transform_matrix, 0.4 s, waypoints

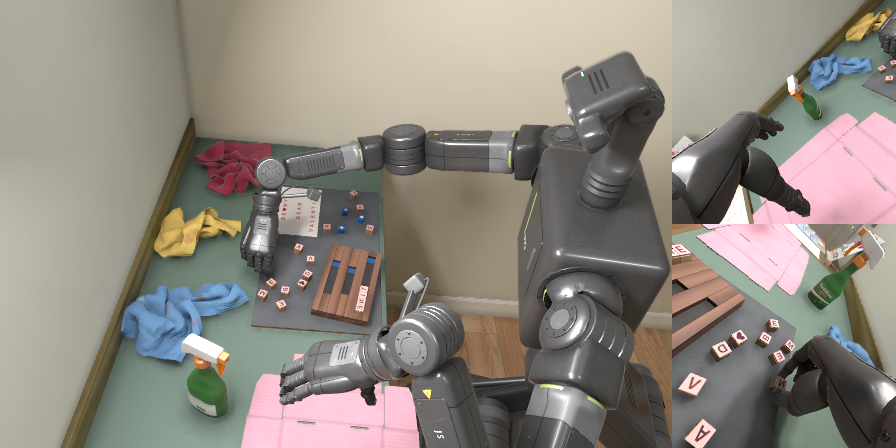R 602 -48 30, 0 0 -100, -8 100 0, 5, tips 15 32 124, 16 60 125, 7 44 73, -10 40 65, -21 40 58. L 377 350 275, 0 0 -100, -100 0 0, 96, tips 15 12 123, 21 -106 124, 4 -106 125, -13 -107 122, -28 -104 102. Base. Camera 337 762 1014, 10 -71 -70, -97 -22 8
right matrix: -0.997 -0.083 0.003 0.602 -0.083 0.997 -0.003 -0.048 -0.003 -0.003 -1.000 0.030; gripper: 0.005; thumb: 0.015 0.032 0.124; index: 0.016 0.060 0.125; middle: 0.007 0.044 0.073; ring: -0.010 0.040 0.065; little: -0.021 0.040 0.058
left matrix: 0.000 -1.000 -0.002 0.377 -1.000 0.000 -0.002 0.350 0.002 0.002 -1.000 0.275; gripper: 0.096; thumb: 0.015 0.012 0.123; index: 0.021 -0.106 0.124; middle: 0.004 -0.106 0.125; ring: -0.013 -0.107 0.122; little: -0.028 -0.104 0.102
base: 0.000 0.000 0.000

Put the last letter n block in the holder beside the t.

right matrix: -0.998 -0.066 0.001 0.598 -0.066 0.998 -0.004 -0.048 -0.001 -0.004 -1.000 0.058; gripper: 0.000; thumb: 0.017 0.046 0.120; index: 0.018 0.048 0.121; middle: 0.007 0.044 0.069; ring: -0.010 0.040 0.060; little: -0.021 0.040 0.055
left matrix: 0.000 -1.000 -0.001 0.377 -1.000 0.000 -0.001 0.350 0.001 0.001 -1.000 0.275
